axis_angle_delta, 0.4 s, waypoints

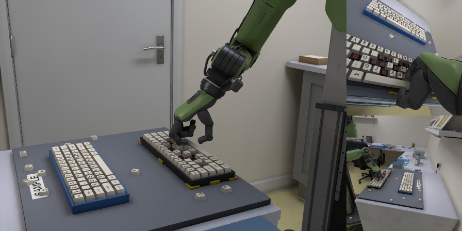R 274 -317 35, -10 5 -99, 68 -73 -10, 13, tips 17 27 107, 18 66 106, 6 43 74, -10 40 66. Base. Camera 994 187 364, -75 -60 -28, -62 78 1

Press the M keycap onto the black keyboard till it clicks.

position: -0.3 -0.1 -0.8; rotation: 0.36 0.93 0.01 1.1; gripper: 1.4; thumb: 0.0 0.0 0.0; index: -0.1 0.2 0.4; middle: 0.0 0.0 0.0; ring: 0.0 0.0 -0.1
base: 0.0 0.0 0.0
